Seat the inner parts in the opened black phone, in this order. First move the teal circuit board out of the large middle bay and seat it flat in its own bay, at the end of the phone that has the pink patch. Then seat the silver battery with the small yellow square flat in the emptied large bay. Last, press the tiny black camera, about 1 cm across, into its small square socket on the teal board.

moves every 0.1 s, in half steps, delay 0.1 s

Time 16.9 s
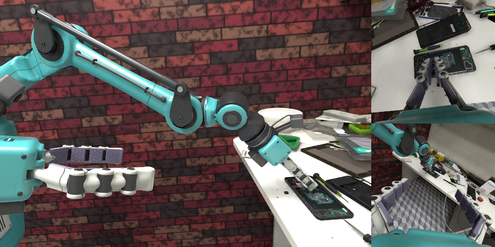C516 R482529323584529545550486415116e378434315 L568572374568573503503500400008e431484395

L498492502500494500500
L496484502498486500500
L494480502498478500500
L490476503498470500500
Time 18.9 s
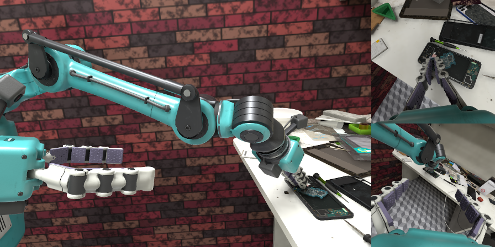C516 R482529323584529545550486415116e378433315 L563571375554574540561498421008e432496385

L498500502500500500506
hold
hold
hold
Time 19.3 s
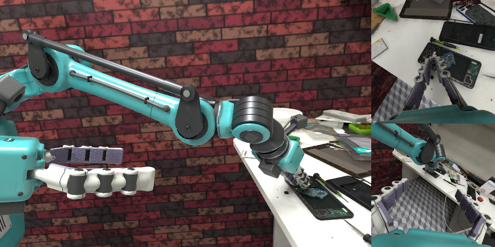C516 R482529323584529545550486415116e378433315 L563571375555574540561498421014e432496385

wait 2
L498488502498504500500
L500476502498510500500
L500464504500524500500
L500458504500538500511
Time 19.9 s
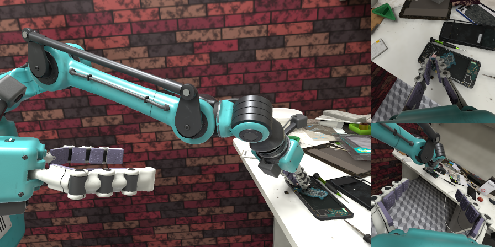C516 R482529323584529545550486415116e378434315 L564571375555574539560497420014e432495385

L500460504500552500500
L502464504500562500500
L502470506502570500500
L502476506502574500500
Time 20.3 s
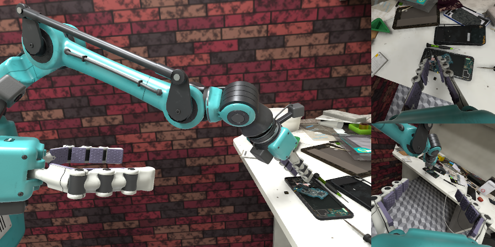C516 R482529323584529545551486415116e378433315 L564566376561574528544498410023e429483390

L500480506502574500500
L500484506500574500500
L500486506500574498500
L502490506500576498500
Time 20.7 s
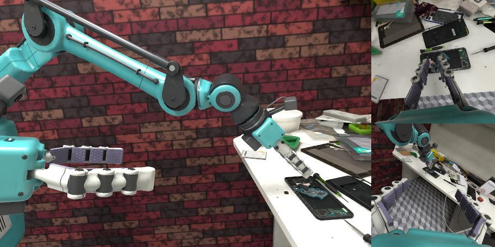C516 R482529323584529545551486415116e378434315 L564563376567574501502499400025e427475397

L500492504500576498500
L502494504500576498500
L500498504500576498500
L500500506500576498500
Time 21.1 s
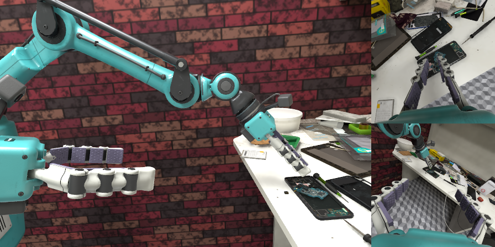C516 R482529323584529545551486415116e378434315 L565562377562574475463499407025e428475405

L498504504500570498500
L498506504498560498500
L496508502498546498500
L496510502498532498500
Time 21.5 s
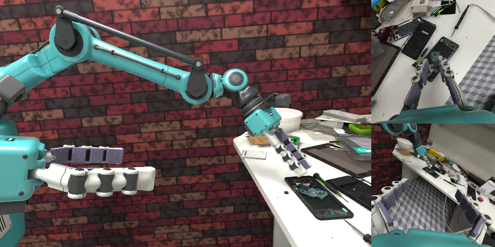C516 R482529323584529545551486415116e378433315 L565563377551574456435500424025e433483411

L496512502500520498500
L498510500500510500500
L498508500
hold
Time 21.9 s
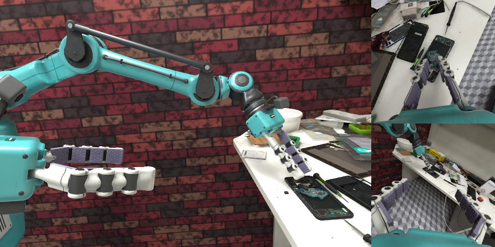C516 R482529323584529545550486415116e378433315 L565565378543573447422500437025e435489413

hold
hold
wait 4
L498508500
L498518500
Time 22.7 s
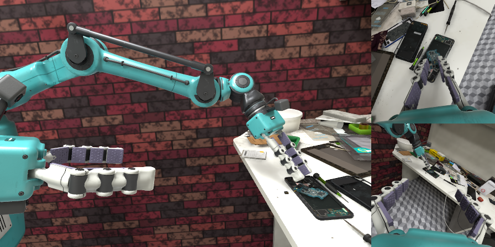C516 R482529323584529545550486415116e378433315 L565566378542573447422500438025e436490413

L498528498500500498500
L498528498
L498524498
L498518500
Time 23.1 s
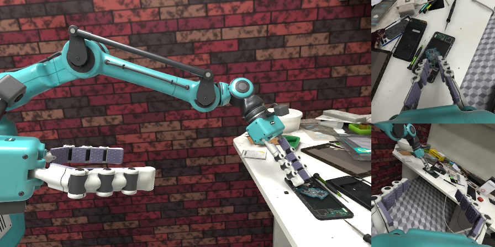C516 R482529323584529545550486415116e378433315 L565570377542573447422500438025e436492413

hold
L498508502
L498508502
hold
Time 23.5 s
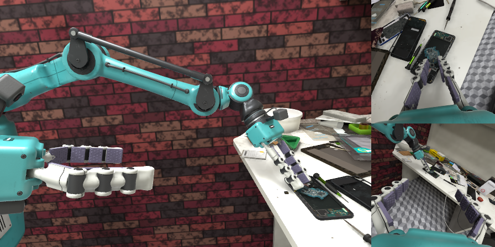C516 R482529323584529545550486415116e378433315 L565571377543573446422500438025e437493413

hold
L498506502502500502490
hold
hold
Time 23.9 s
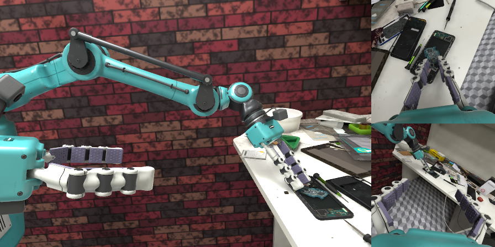C516 R482529323584529545550486415116e378434315 L565572377543572446422500438025e437493413

hold
L500508500
hold
hold
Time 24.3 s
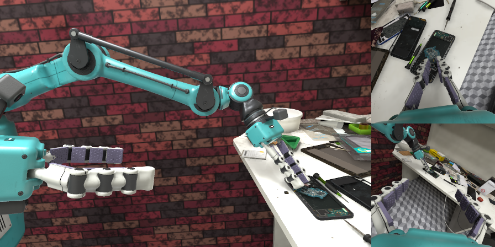C516 R482529323584529545550486415116e378434315 L565571377543573446422499438018e437493413

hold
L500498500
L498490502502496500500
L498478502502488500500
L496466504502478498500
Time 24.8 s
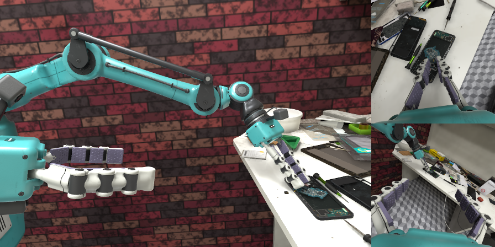C516 R482529323584529545550486415116e378434315 L565571377542573446422499437018e437493413

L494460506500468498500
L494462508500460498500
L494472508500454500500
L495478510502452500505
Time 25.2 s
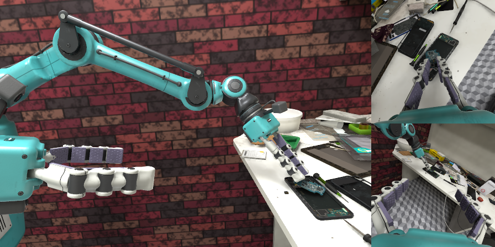C516 R482529323584529545550486415116e378433315 L564566378551573455434500425019e433484411

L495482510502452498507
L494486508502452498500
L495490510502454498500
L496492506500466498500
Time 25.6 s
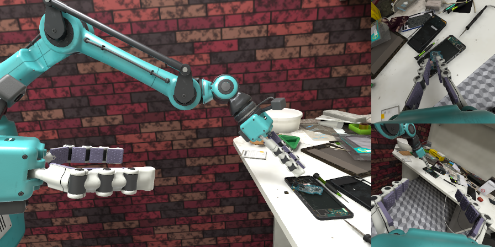C516 R482529323584529545550486415116e378433315 L564564380562573470455501411016e429476408

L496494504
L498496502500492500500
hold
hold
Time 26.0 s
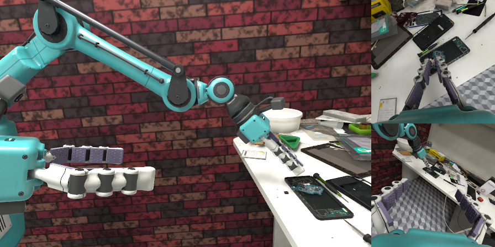C516 R482529323584529545550486415116e378433315 L564564380565573477466501406016e428473406

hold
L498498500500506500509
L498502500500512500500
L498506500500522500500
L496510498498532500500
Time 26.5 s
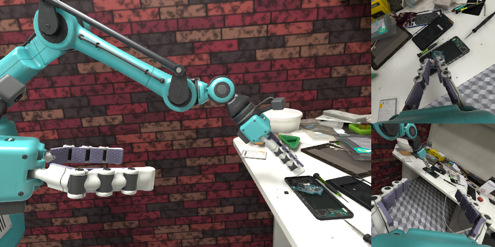C516 R482529323584529545550486415116e378433315 L564564380564573476464502407020e428474406

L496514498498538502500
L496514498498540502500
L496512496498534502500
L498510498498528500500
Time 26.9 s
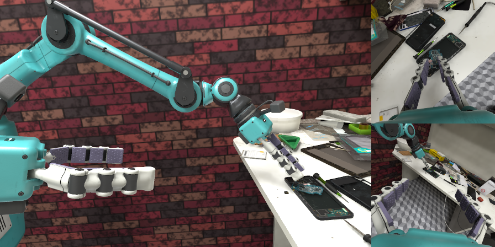C516 R482529323584529545550486415116e378433315 L563567380558573465448501415025e430478409

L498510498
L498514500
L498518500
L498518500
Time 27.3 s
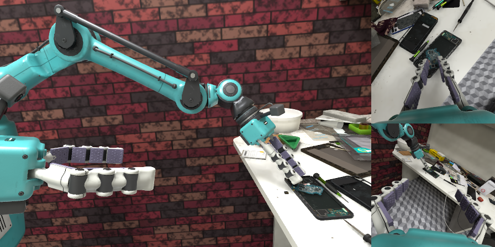C516 R482529323584529545550486415116e378433315 L563569379554573458438500421025e432481411

L498516500
L498510500
L498508502
L498508502
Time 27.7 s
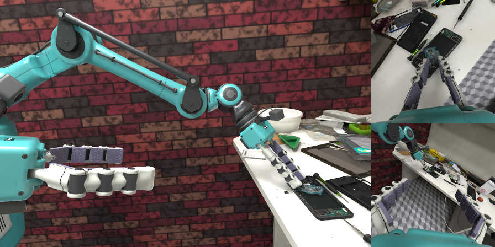C516 R482529323584529545550486415116e378433315 L563571379554573457438500422025e433483411

hold
hold
hold
L498508502502500502490
hold
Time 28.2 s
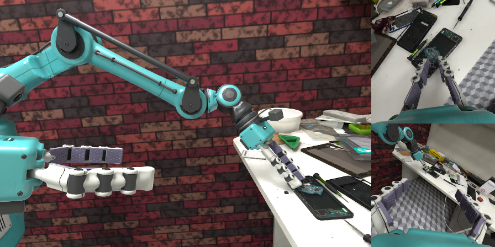C516 R482529323584529545550486415116e378434315 L563571379554572457438500422025e433483411

hold
L500508500
hold
hold
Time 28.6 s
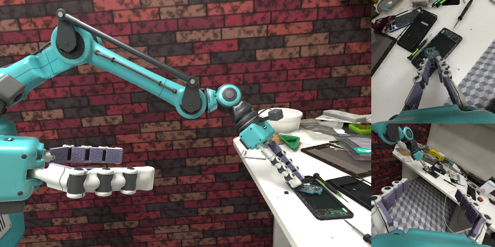C516 R482529323584529545550486415116e378434315 L563571380554572457438499421018e433483411

L500502500502498502500
L500496500502496502500
L500488502502486500500
L498482504502476500500
L496478504500466498500
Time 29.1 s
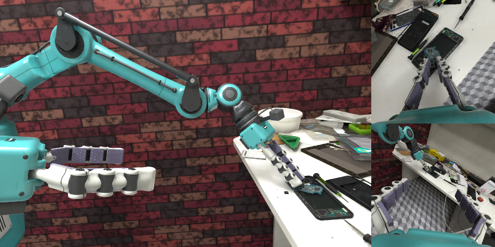C516 R482529323584529545550486415116e378434315 L563571380555573459441500419018e433483411

L494476506500458498500
L496480508500452496500
L496486508500448498500
L496490508500448498500
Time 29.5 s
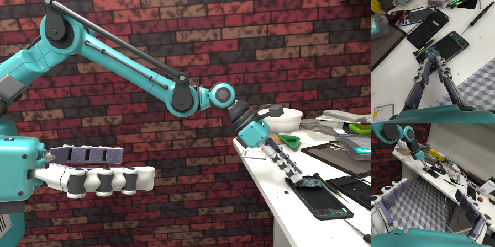C516 R482529323584529545550486415116e378433315 L563569381562573470457500410018e430477408

L496490508500448498500
L496492508500452496500
L496492508500456496500
L496494506500466496500
